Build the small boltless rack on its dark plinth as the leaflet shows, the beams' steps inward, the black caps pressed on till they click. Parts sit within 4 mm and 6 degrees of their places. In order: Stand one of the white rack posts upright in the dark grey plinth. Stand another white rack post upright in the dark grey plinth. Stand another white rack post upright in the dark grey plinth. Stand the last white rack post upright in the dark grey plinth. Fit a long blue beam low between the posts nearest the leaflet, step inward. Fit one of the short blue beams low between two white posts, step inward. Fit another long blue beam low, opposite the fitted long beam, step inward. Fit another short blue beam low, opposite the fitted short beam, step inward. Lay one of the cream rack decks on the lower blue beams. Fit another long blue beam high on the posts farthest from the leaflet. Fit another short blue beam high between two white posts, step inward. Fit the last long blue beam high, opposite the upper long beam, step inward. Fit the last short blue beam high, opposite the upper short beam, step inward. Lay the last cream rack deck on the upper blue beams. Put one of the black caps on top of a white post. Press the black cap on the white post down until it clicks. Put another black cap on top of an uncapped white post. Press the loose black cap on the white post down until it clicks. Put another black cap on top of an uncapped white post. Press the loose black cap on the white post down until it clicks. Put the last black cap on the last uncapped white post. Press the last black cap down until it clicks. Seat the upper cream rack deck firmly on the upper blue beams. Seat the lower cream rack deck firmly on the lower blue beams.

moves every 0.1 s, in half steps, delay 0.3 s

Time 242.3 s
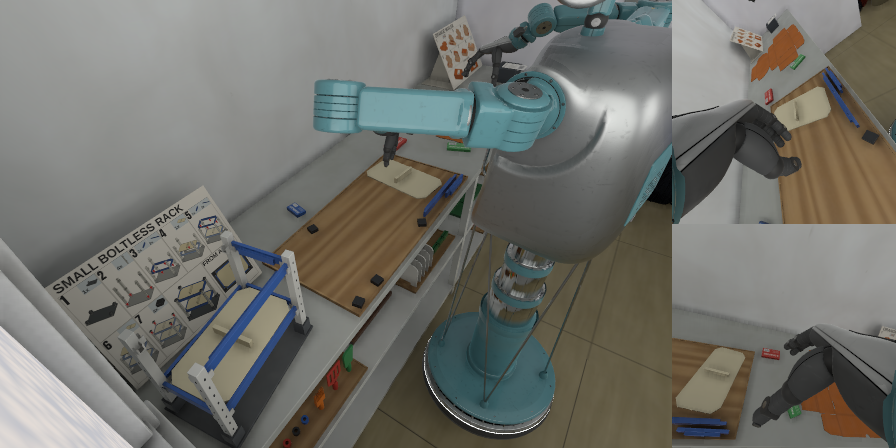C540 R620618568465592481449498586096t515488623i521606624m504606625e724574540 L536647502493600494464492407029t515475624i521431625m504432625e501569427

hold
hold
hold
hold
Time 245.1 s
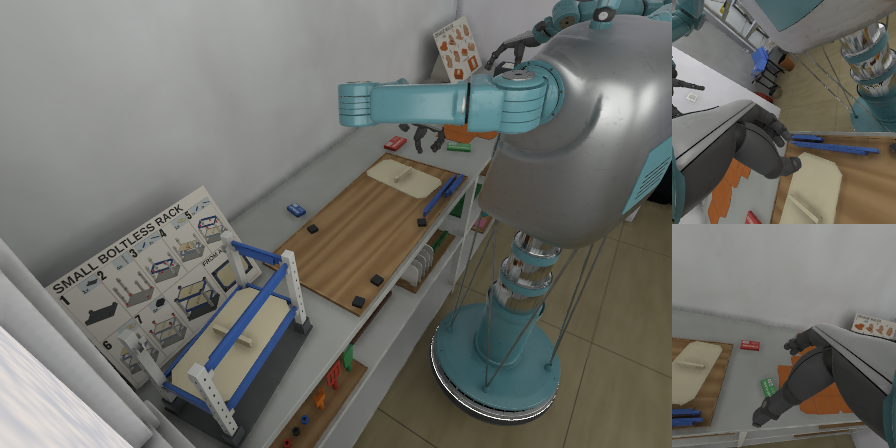C540 R633617575464592483454498589096t515488623i521606624m504606625e732574541 L565655514501599514400502492029t515475624i521431625m504432625e510587450

L524568500506540501500
L521566502507540500500
L518562502507538500500
L518558502504536499500e539532534
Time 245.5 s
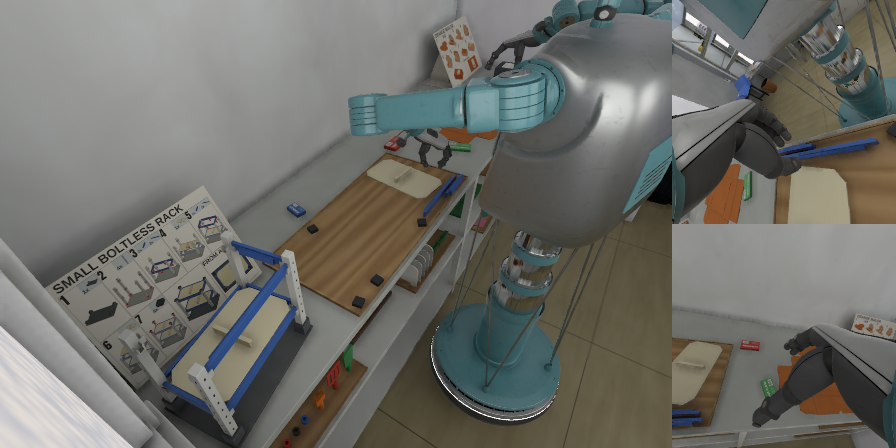C540 R633617574464592483454498589096t515488623i521606624m504606625e732574541 L571670515507598517402503520029t515475624i521431625m504432625e516597457

L513548501504534499500
L511538502504528499500
L506528501504520499500
L504520499503514500500
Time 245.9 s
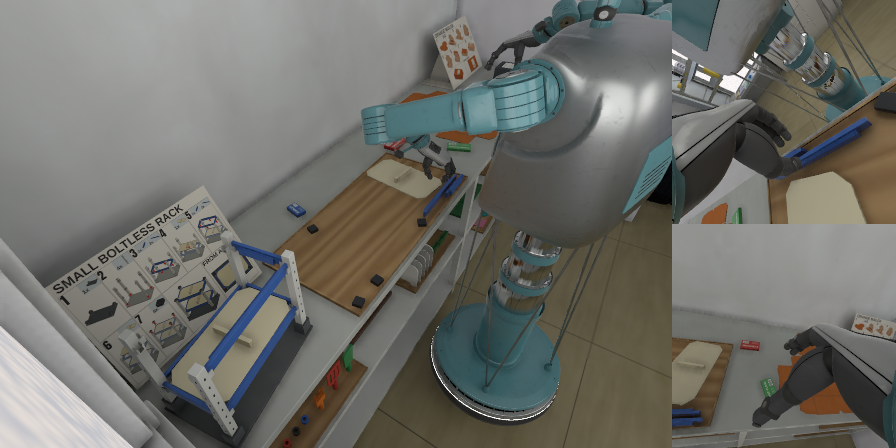C540 R633617574464592483454498589096t515488623i521606624m504606625e732574541 L575683515512598518411503546029t515475624i521431625m504432625e524605464

L503510500501510502500
hold
L500502500
hold
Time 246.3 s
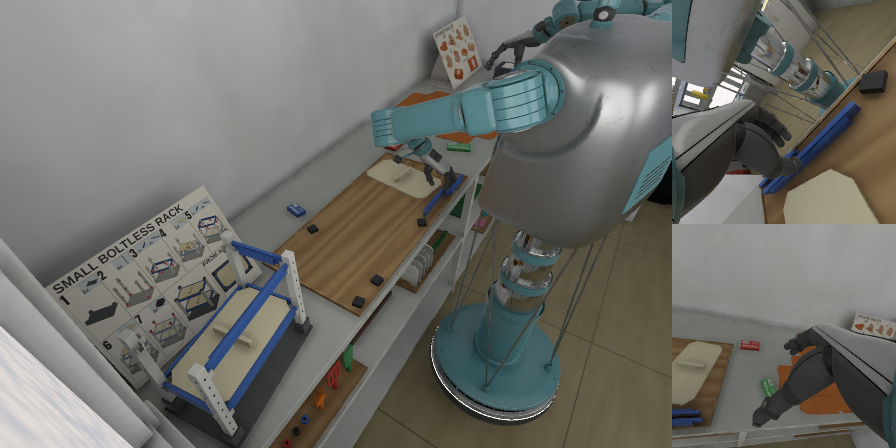C540 R633617574464592483454498589096t515488623i521606624m504606625e732574541 L576688515515597519419502558029t515475624i521431625m504432625e528608466

hold
hold
L501516502501500502500
L501532502
L501540502501500502500
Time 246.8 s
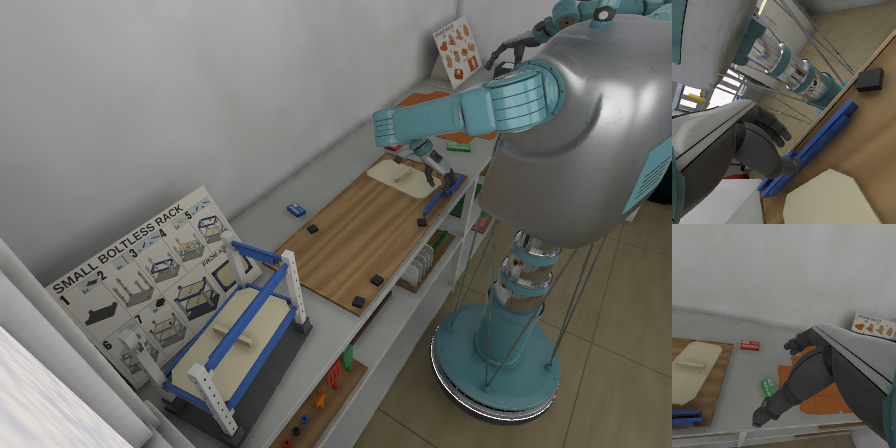C540 R633617575464592483454498589096t515488623i521606624m504606625e732574541 L576688515515597519419501559029t515475624i521431625m504432625e529608467

L501538502
L501530502
L500522500
L498512501
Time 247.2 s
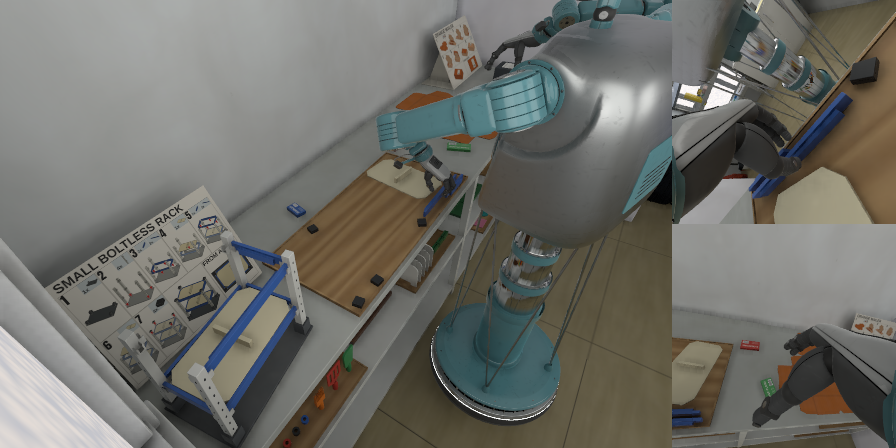C540 R633617575464592483454498589096t515488623i521606624m504606625e732574541 L577696515514597519419500559029t515475624i521431625m504432625e532612467

L500506500
hold
hold
hold
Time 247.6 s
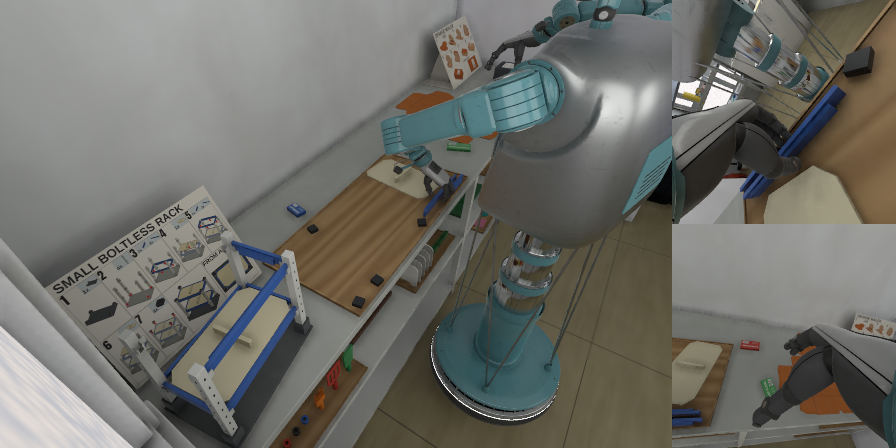C540 R633617575464592483454498589096t515488623i521606624m504606625e732574541 L577699516514597519419500559029t515475624i521431625m504432625e534614467

Lt500491500i500511500m500510500
hold
hold
Lt500496500
Lt500496500m500502500
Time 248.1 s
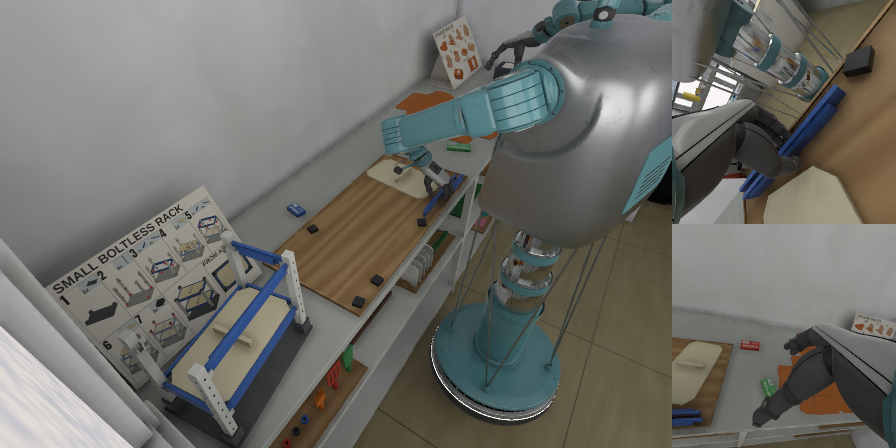C540 R633617574464592483454498589096t515488623i521606624m504606625e732574541 L577699515514597519419500559017t515470624i521438626m504438626e534614467

Lt500494500i501503500m501503499
Lt500492498i501504499m501504498
Lt500491498i501505499m501505497
Lt500490497i500506498m500506497
Lt500489496i499507498m500507497
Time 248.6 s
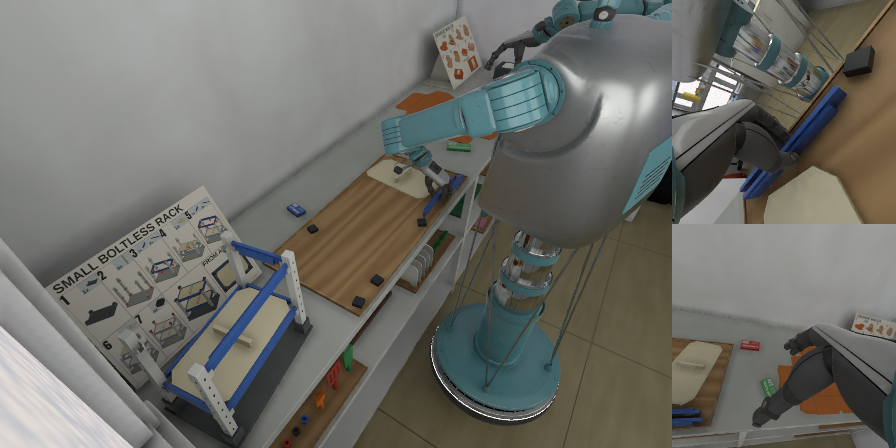C540 R633617574464592483454498589096t515488623i521606624m504606625e732574541 L577699515514597519419500559012t515467625i521441626m504441626e534614467

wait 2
L500484500e488486501
L500468500e480476499
L498458501e476472497
L500460500e480476497
L500474500
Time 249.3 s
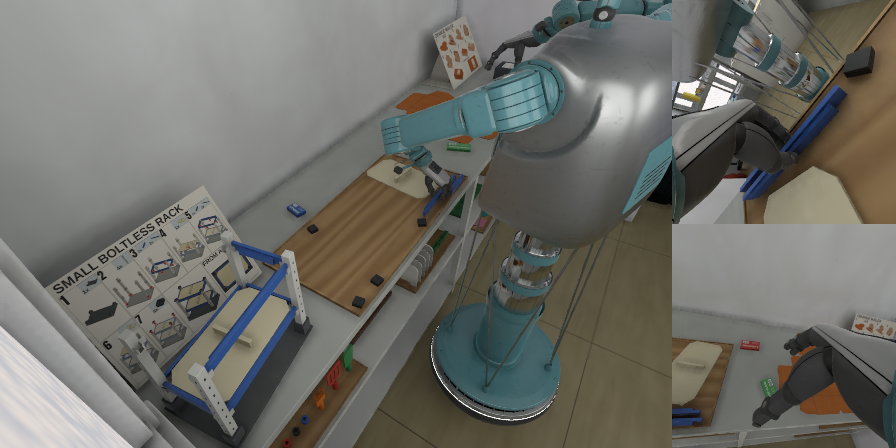C540 R633617575464592483454498589096t515488623i521606624m504606625e732574541 L577696516514597520419500559010t515467625i522442626m504442625e532612467

hold
hold
hold
L487480489503496500500
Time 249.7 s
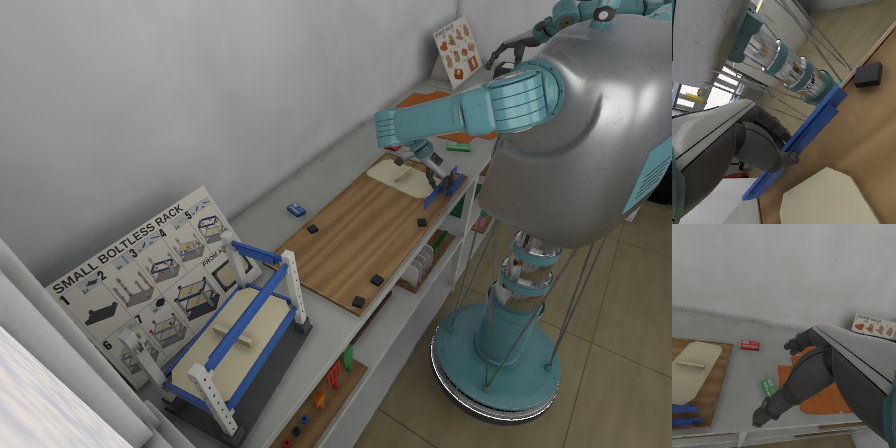C540 R633617575464592483454498589096t515488623i521606624m504606625e732574541 L577690515514597519419500559010t515467625i522442626m504442625e529608467

L471460476504490499500
L456444465504482499500
L450440457504474499500
L451446459504466499500e436454420
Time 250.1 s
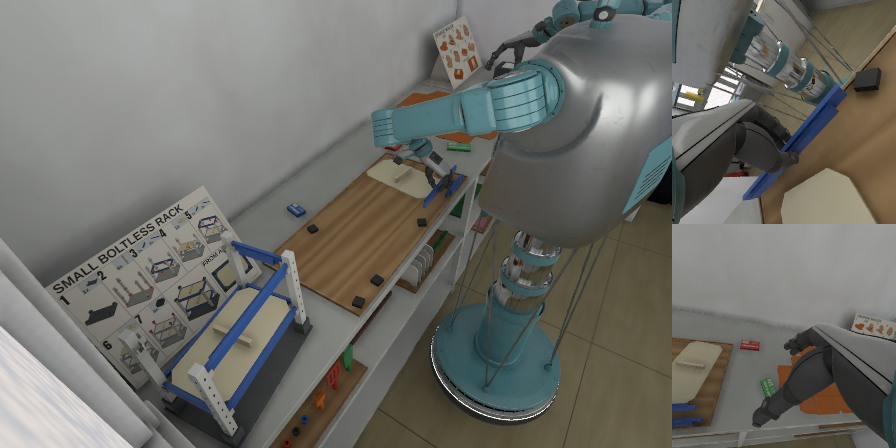C540 R633617575464592483454498589096t515488623i521606624m504606625e732574541 L574686513513597522417499556010t515467625i522442626m504442625e524606463

L456458462504462499500
L457464464502462499500
L455464464502462499500
L451464461502460499500
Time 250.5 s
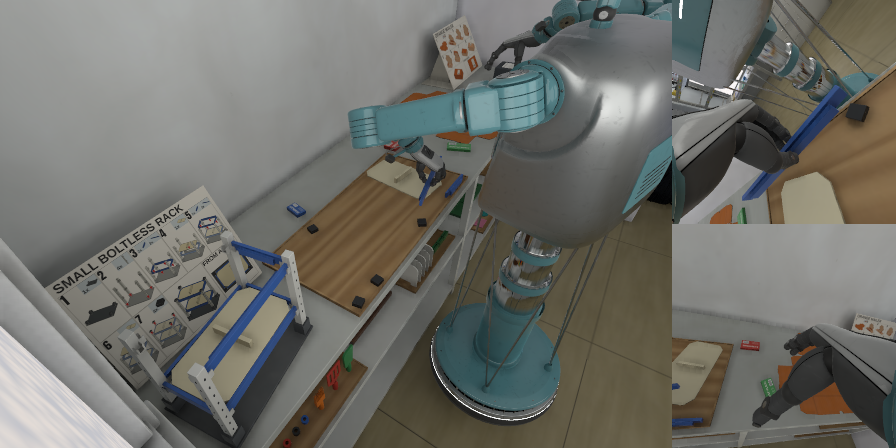C540 R633617575464592483454498589096t515488623i521606624m504606625e732574541 L564675505507596527407497536010t515467625i522442626m504442625e511597447

L450466457502460499500
L447466457503460498500e483468409
L446464458503462498500
L443466454500462497500
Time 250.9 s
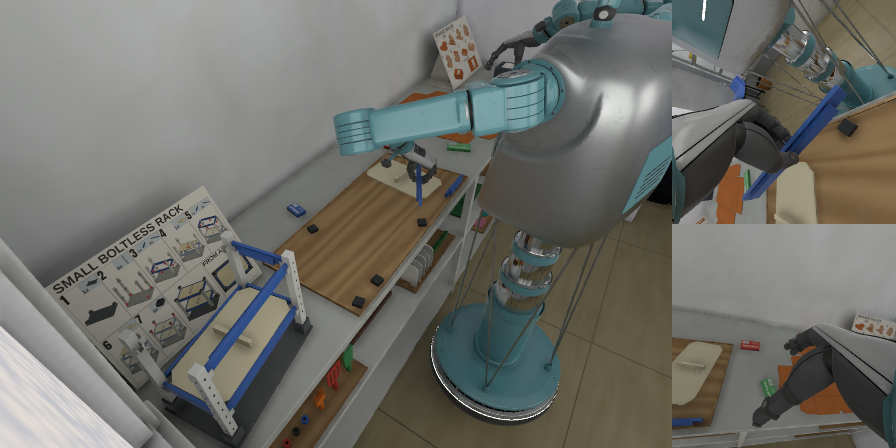C540 R633617575464592483454498589096t515488623i521606624m504606625e732574541 L553668497500596530400497508010t515467624i522442626m504442625e505591429

L441466451500462497500
L440466450503460498500
L437466449503460498500
L435466446500460497500
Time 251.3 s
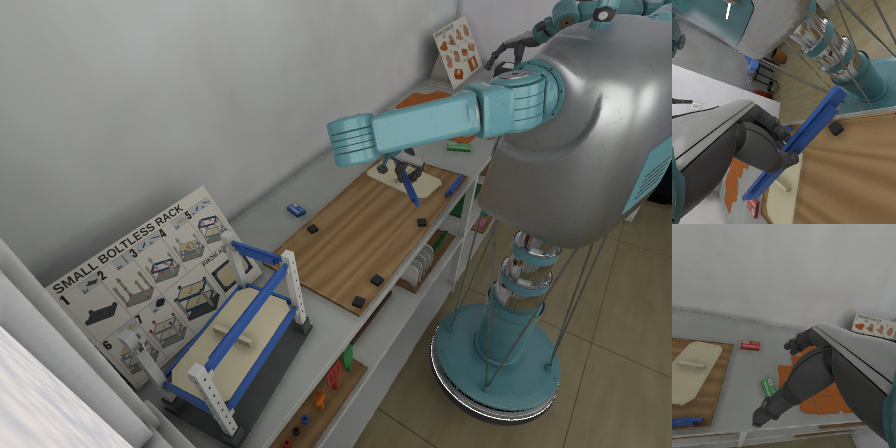C540 R633617575464592483454498589096t515488623i521606624m504606625e732574541 L540660486492595530403499476010t515467624i522442626m504442625e504585409

L432466445500462497500
L431468444500462497500
L430468442502462499500
L428468440500460497500
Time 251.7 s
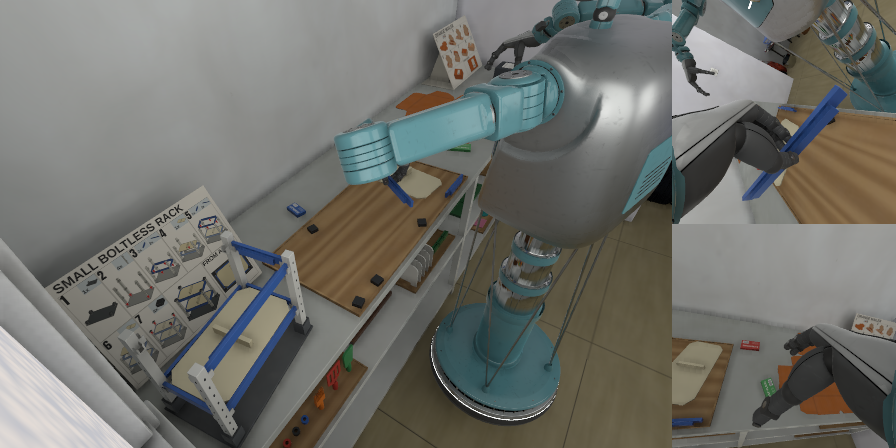C540 R633617575464592483454498589096t515488623i521606624m504606625e732574541 L527653476486595528412501452010t515467624i522442626m504442625e510580388

L426466440500460497500
L424468438500460497500e548488439
L423468437500460497500e547496445
L423470437500460497500e545496453
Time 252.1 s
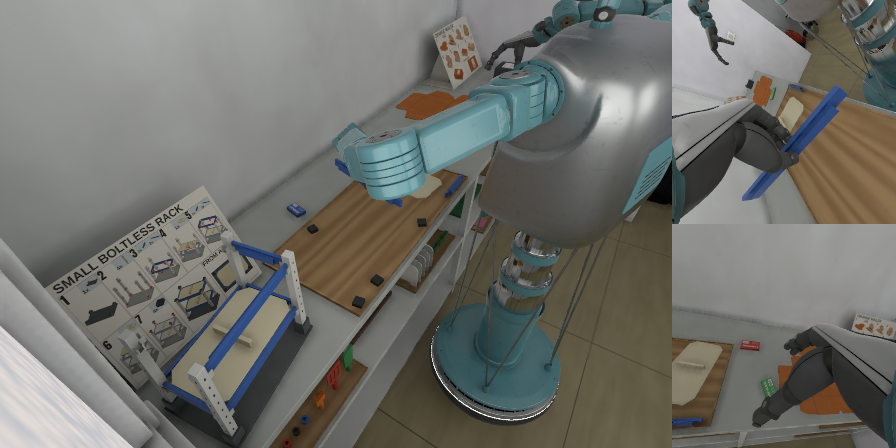C540 R633617574464592483454498589096t515488623i521606624m504606625e732574541 L512647463480595524429504429010t515467624i522442626m504442625e519576373

L422470435500462497500
L421470433500462497500
L421468433500460497500
L421470433500460497500
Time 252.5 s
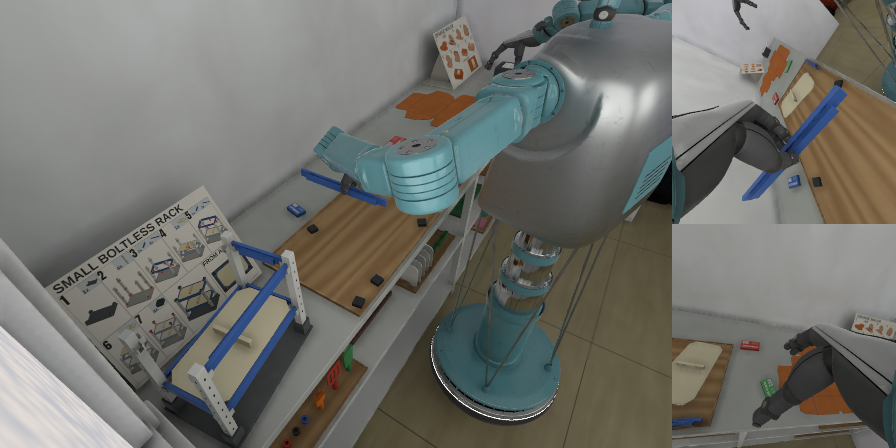C540 R633617574464592483454498589096t515488623i521606624m504606625e732574541 L496640450477595519452506412010t515467624i522442626m504442625e528574363

L420472432500460497500
L421472433499460498500
L421474433499460498500
L421476433498462497500
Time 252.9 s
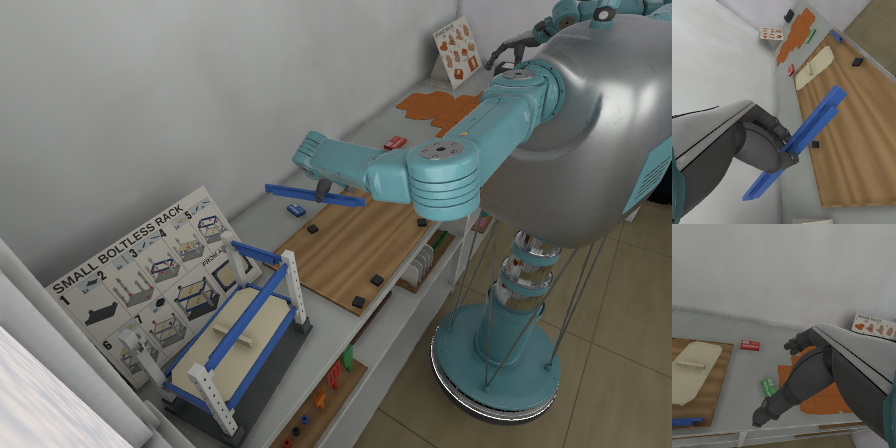C540 R633617574464592483454498589096t515488623i521606624m504606625e732574541 L479634435475596512479507402010t515467624i522442626m504442625e533573359

L421476433499462496500
L424478434499460498500
L425480433499460498500
L427480434498460497500
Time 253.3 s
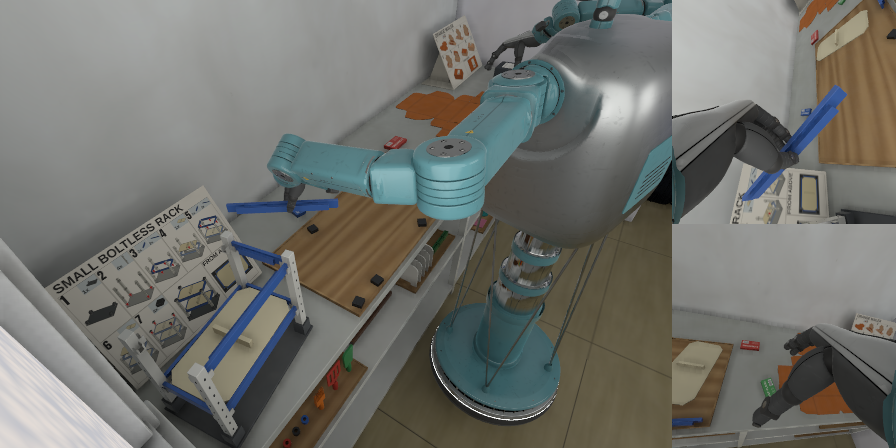C540 R633617574464592483454498589096t515488623i521606624m504606625e732574541 L462628421475597505508507401010t515467624i522442626m504442625e533572359

L426482437498460497500
L428486440496460498500
L431488441496460498500
L435490443497460500500
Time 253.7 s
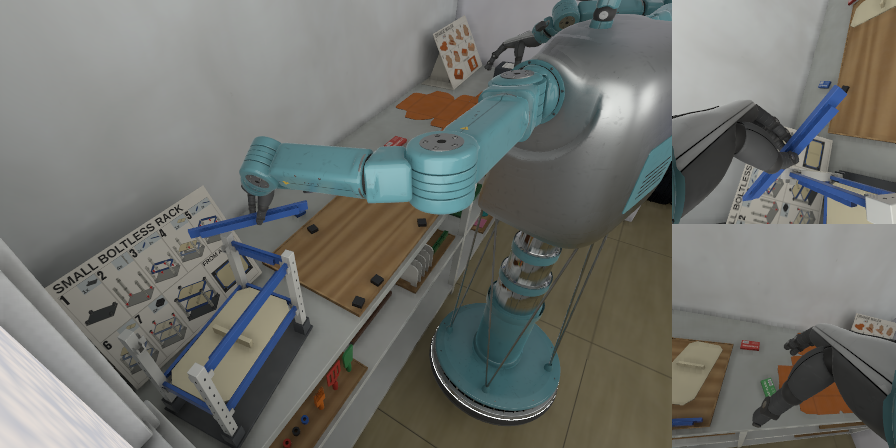C540 R633617574464592483454498589096t515488623i521606624m504606625e732574541 L447624407477597497536505407010t515467624i522442626m504442625e530571361

L438494443497462500500
L441496448496462498500
L444500452496460498500
L448506458494460499500
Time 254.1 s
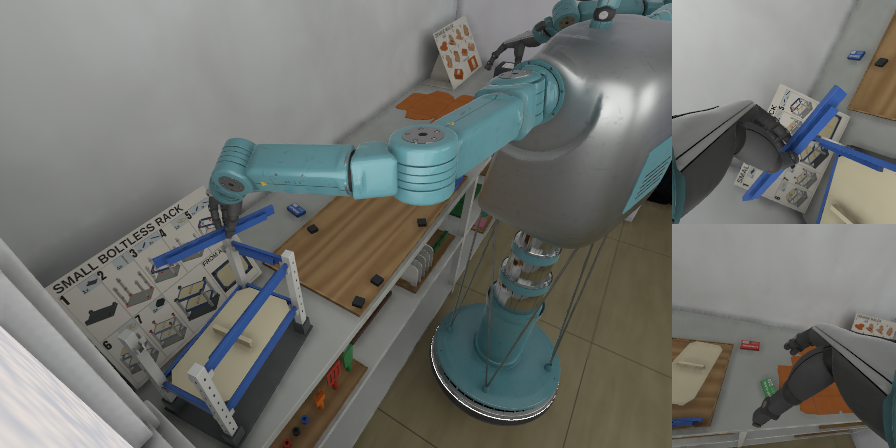C540 R633617574464592483454498589096t515488623i521606624m504606625e732574541 L432622392482598488564502423010t515467624i522442626m504442625e524571367

L453510462494462499500
L461512469494466499500
L470514475496470501500
L480520485496480501500
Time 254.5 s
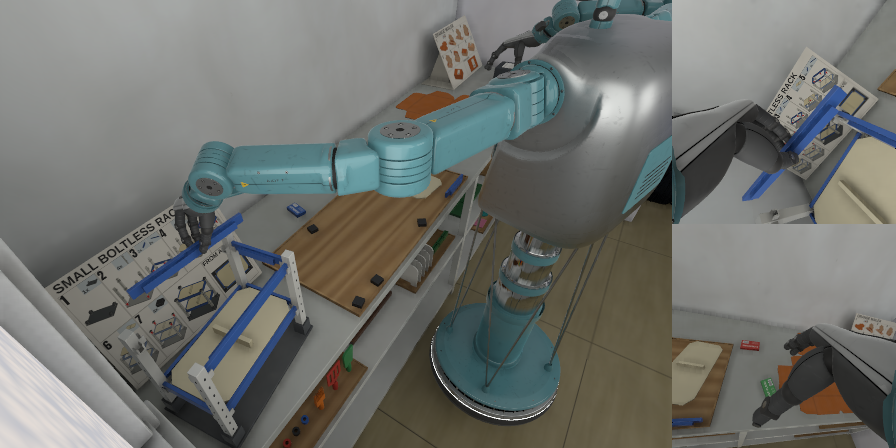C540 R633617574464592483454498589096t515488623i521606624m504606625e732574541 L422624383488598481583499444010t515467624i522442626m504442625e517573375

L487522489497488502500
L494518495498494501500
L498510497
L498504501
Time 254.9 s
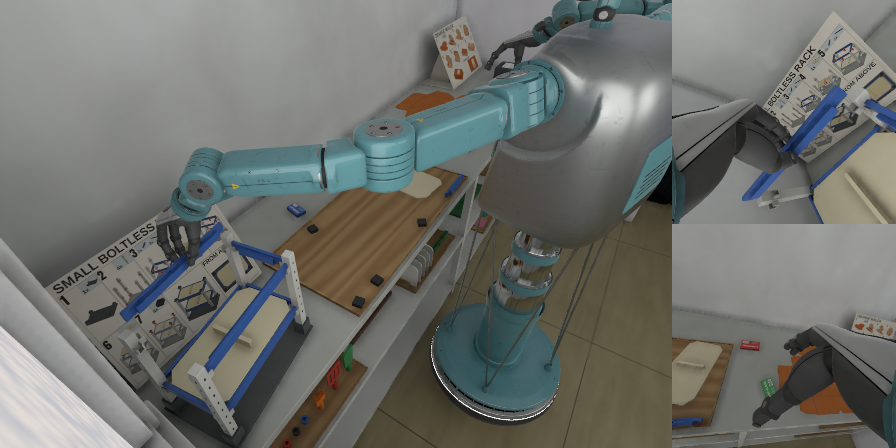C540 R633617575464592483454498589096t515488623i521606624m504606625e732574541 L418627380491597478589498455010t515467624i522442626m504442625e514575380

hold
hold
L500500500
hold
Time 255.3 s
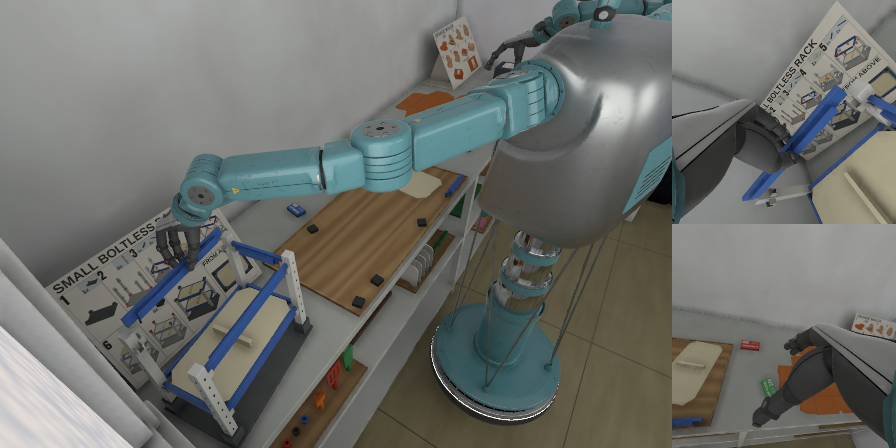C540 R633617574464592483454498589096t515488623i521606624m504606625e732574541 L418629380491597478590498456010t515467624i522442626m504442625e513576381

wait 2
L498504501497500500500
L498508501
L500514503491500501500
L502520503486500505500
L505518507489502505500
L504512509495502503500
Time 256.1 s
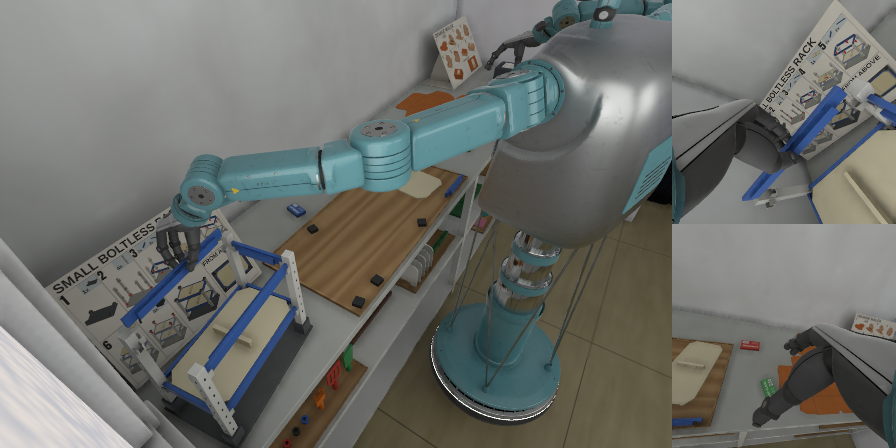C540 R633617575464592483454498589096t515488623i521606624m504606625e732574541 L417630380491597476590497456010t515467624i522442626m504442625e513576381

L503508505500500500500
L501508502503500498500
L499510498508500497500
L499510498509500496500
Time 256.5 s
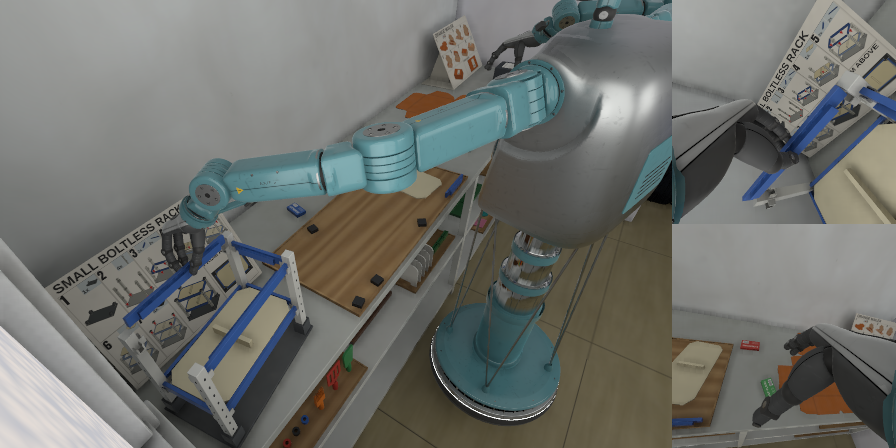C540 R633617574464592483454498589096t515488623i521606624m504606625e732574541 L418633381488595470589497455010t515467624i522442626m504442625e515575379

L498508497508500497500
L498508497506500498500
L499506498503500498500
hold
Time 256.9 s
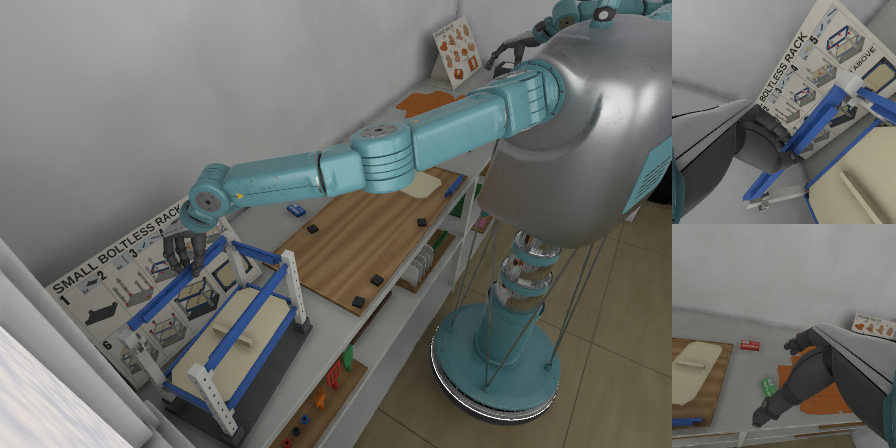C540 R633617574464592483454498589096t515488623i521606624m504606625e732574541 L418635381491596475589497455010t515467624i522442626m504442625e513577381

L500500500502500499500
hold
hold
hold
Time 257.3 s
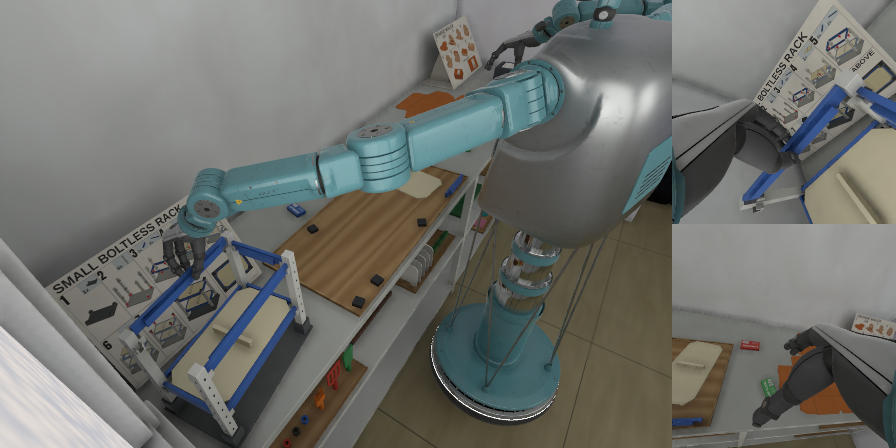C540 R633617575464592483454498589096t515488623i521606624m504606625e732574541 L418636381492597477589497455010t515467624i522442626m504442625e512578383

L500500500
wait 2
L500504500
L499510498
L499512498
L500510500501500502500
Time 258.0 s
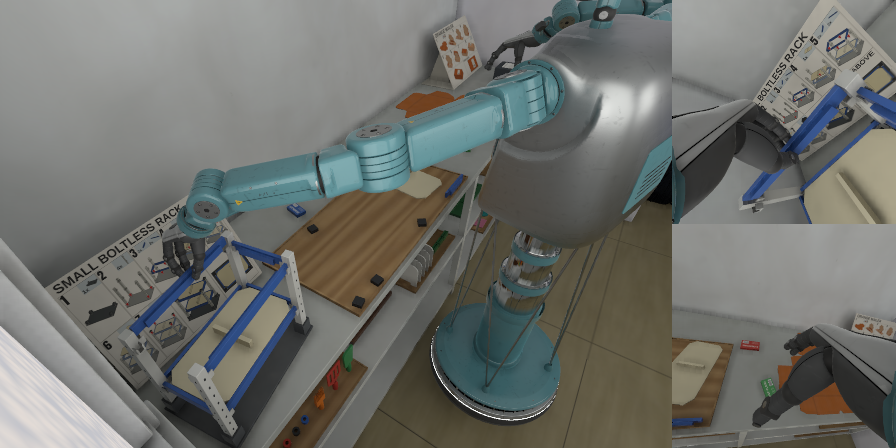C540 R633617574464592483454498589096t515488623i521606624m504606625e732574541 L418637381492597478589497455010t515467624i522442626m504442625e512578383

L502512499
L502514499500500503500
L500514500
L500510500
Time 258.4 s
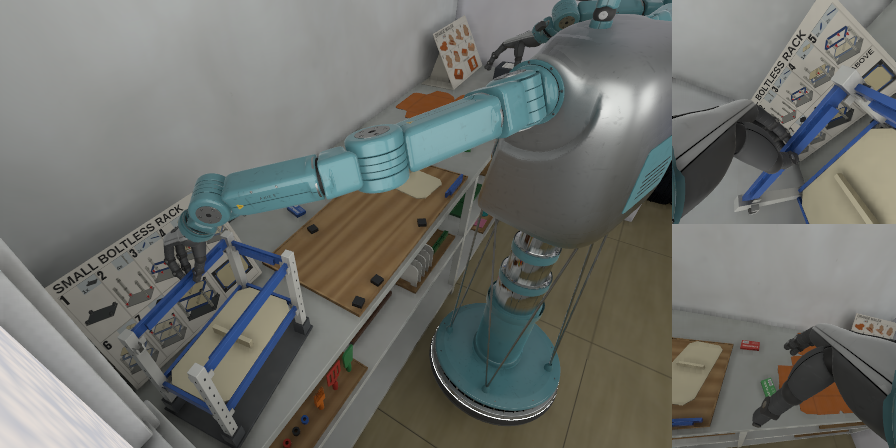C540 R633617575464592483454498589096t515488623i521606624m504606625e732574541 L418639381491597478589498455010t515467624i522442626m504442625e512578383

L500506500
hold
L500502500
hold
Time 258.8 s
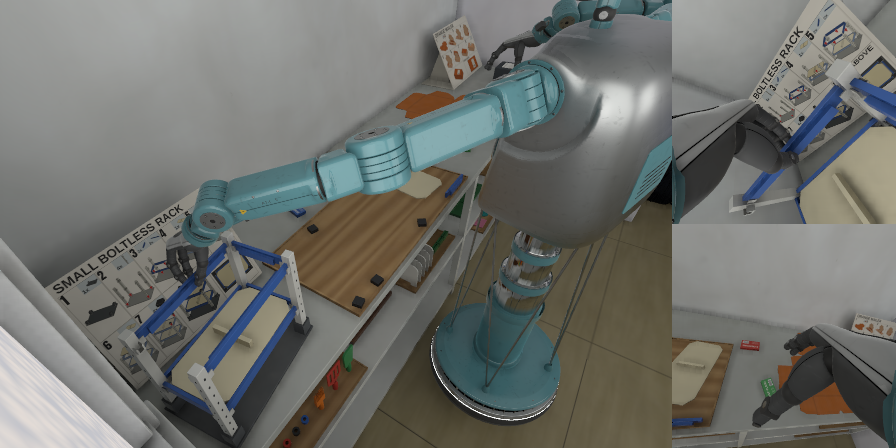C540 R633617575464592483454498589096t515488623i521606624m504606625e732574541 L418642381490597478589499455010t515467624i522442626m504442625e512579383

hold
Lt500507500i500491500m500492500
Lt500511500i500489500m500488499
Lt501515499m501489498
Lt500508500i500492500m500491500
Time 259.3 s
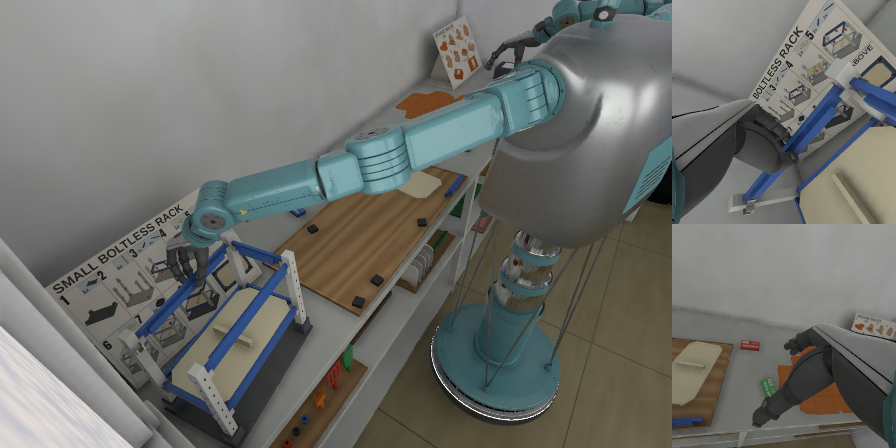C540 R633617575464592483454498589096t515488623i521606624m504606625e732574541 L418642381490597478589499455010t515468625i522442626m504442625e512579383

Lt500498500i500499500m500499501
Lt500493501i500501500m499502502
Lt500493500
hold
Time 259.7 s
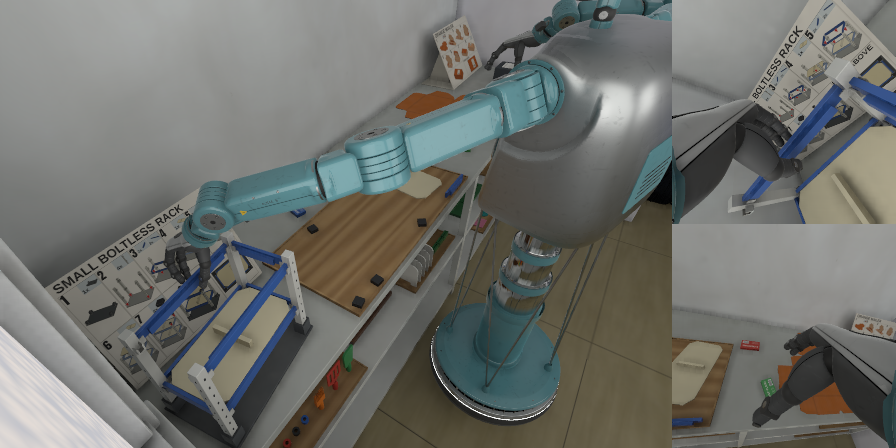C540 R633617575464592483454498589096t515488623i521606624m504606625e732574541 L418642381491597478589498455035t515480624i522430626m505430624e512579383

hold
L502474503t500502500i499499500m500499500
L509448509
L523434525498500497500
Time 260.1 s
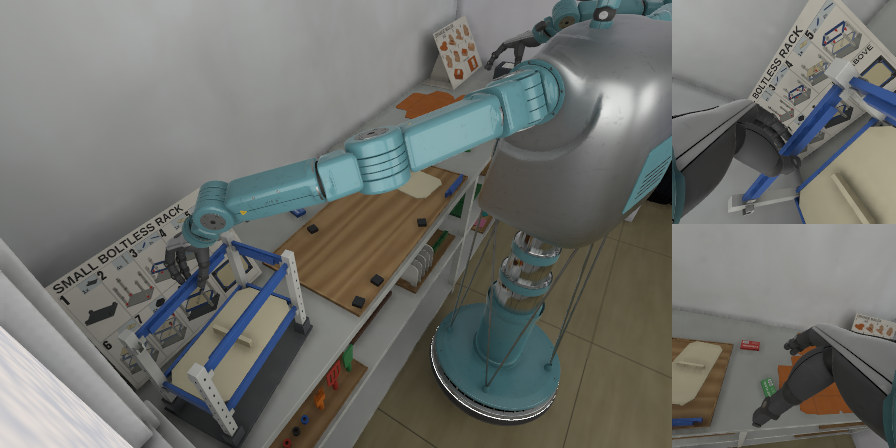C540 R633617575464592483454498589096t515488623i521606624m504606625e732574541 L418642381491597478589498455025t515473624i522432626m504432626e512579383

L540434543495500493500
L553440561493500493500
L562452571493500493500e529484462
L569472581494502492500
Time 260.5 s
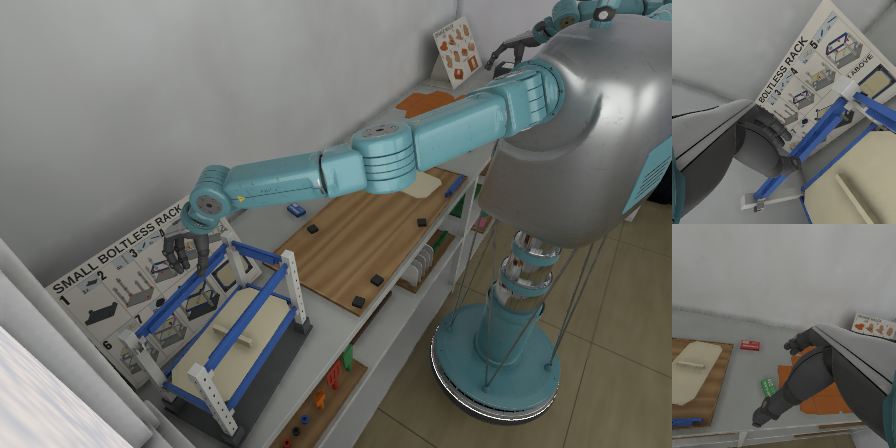C540 R633617574464592483454498589096t515488623i521606624m504606625e732574541 L421632384492597477589497455028t515475624i521431626m504431626e517573376

L573488586495502493500
L574500587495502493500
L576508586498502494500
L574514585500502493500
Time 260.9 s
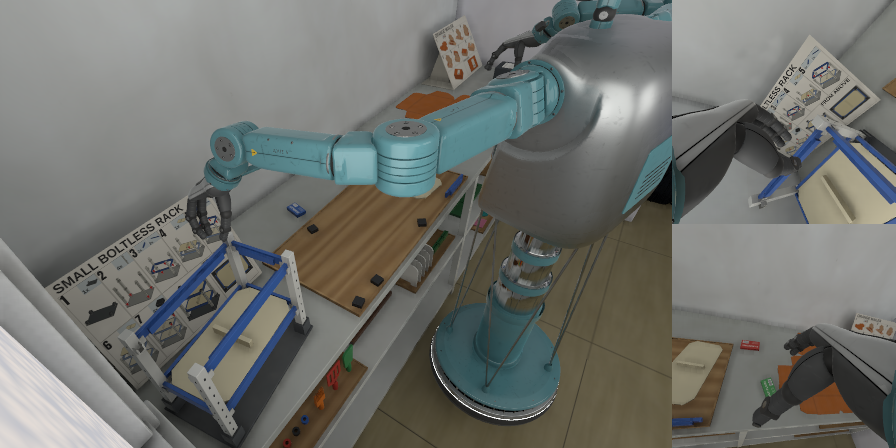C540 R633617574464592483454498589096t515488623i521606624m504606625e732574541 L434623399496596472589490455029t515475624i521431626m504431626e522570369

L573520583
L575524582499500496500
L577526581499500496500
L577530581499502496500
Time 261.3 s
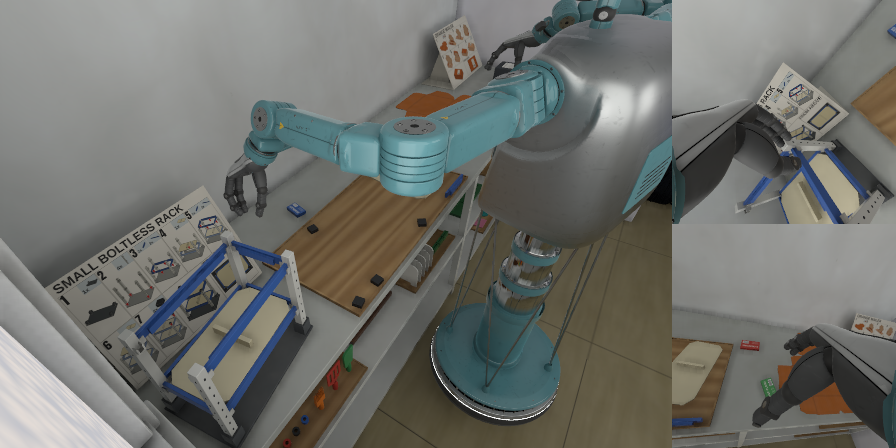C540 R633617574464592483454498589096t515488623i521606624m504606625e732574541 L450624417499595470588486454029t515475624i521431626m504431626e523569369

L575530579501502494500
L576532576
L578532575
L579534574500502497500
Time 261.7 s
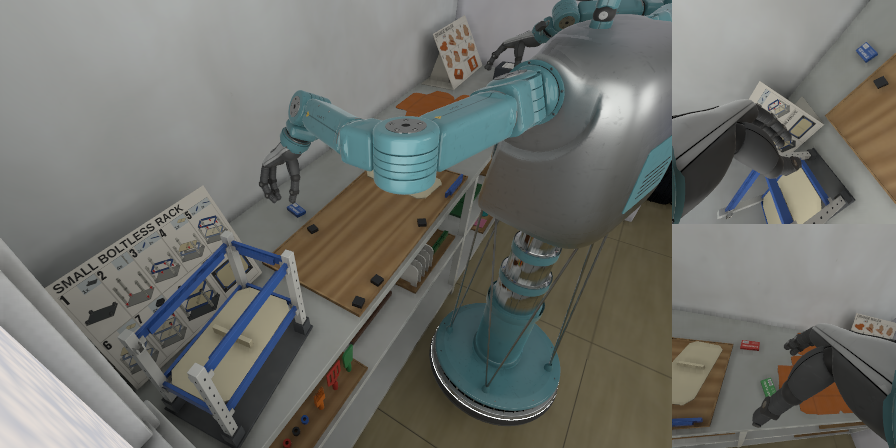C540 R633617574464592483454498589096t515488623i521606624m504606625e732574541 L466630434501595469587484454029t515475624i521431626m504431626e519571373

L578534572502502496500
L578536572
L580536571503502498500e471534562
L581538570e471532567
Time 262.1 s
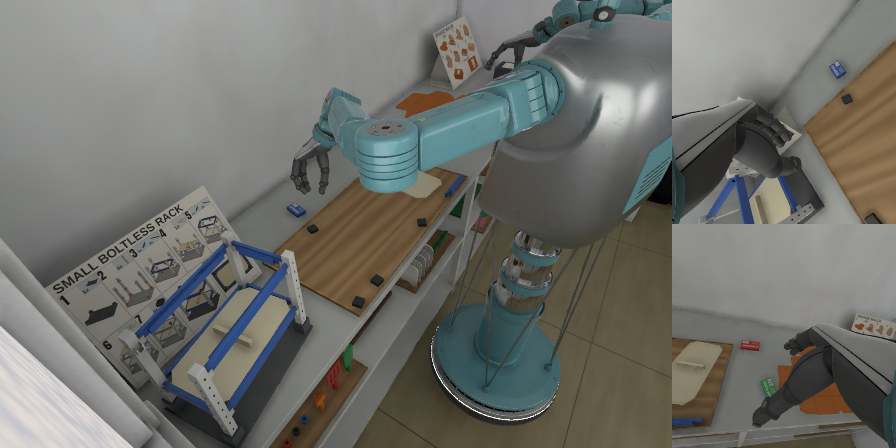C540 R633617575464592483454498589096t515488623i521606624m504606625e732574541 L483637449503595470586483453029t515475624i521431626m504431626e513576382

L580536568503502498500
L582536567
L583538566503502498500
L583538566
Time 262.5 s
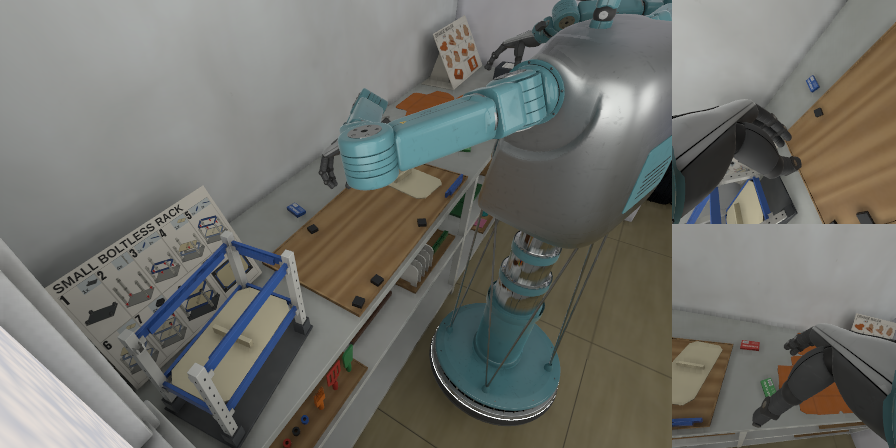C540 R633617574464592483454498589096t515488623i521606624m504606625e732574541 L499645464503596472586483452029t515475624i521431626m504431626e507584396

L584538563503502498500
L584538563503502498500
L586538562504502499500e516548592
L586538562504502499500e524546593
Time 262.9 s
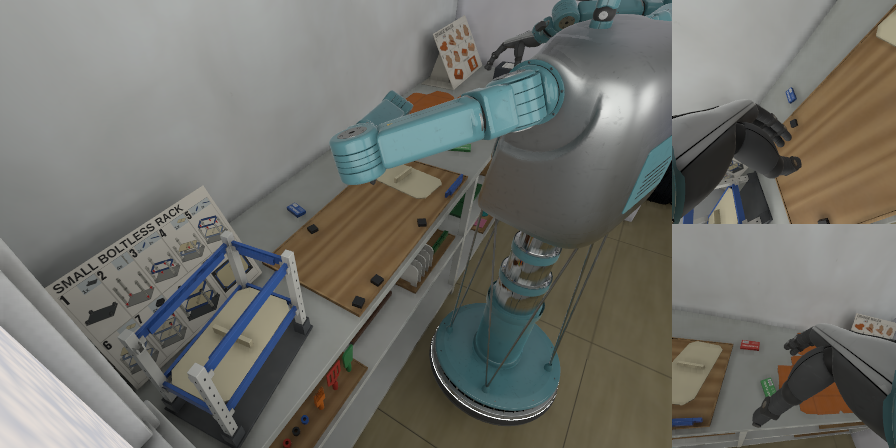C540 R633617574464592483454498589096t515488623i521606624m504606625e732574541 L517652478504596473585483450029t515475624i521431626m504431626e505595415

L587538561506502498500e532546590
L588538558506502498500e540548584
L588538558507502500500e548546581
L588536558507502500500e554544577
